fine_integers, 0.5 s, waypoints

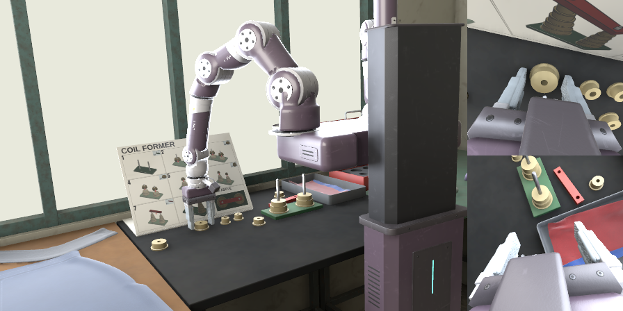R 338 -164 149, 6 68 -73, 99 -11 -2, 93. L 367 357 19, 1 0 -100, 9 -100 0, 60. Base. Camera -832 747 460, 90 -39 -18, -41 -91 -7
33830,-16388,14864,-18993,-16805,-7232,9253,36713,35699,1866,-31383,-1367,-132,5997,0,0,0

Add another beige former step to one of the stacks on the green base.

33902,-16424,14819,-18987,-16807,-7236,9253,36698,35680,1862,-31485,-1232,-67,4997,84,-29,-1
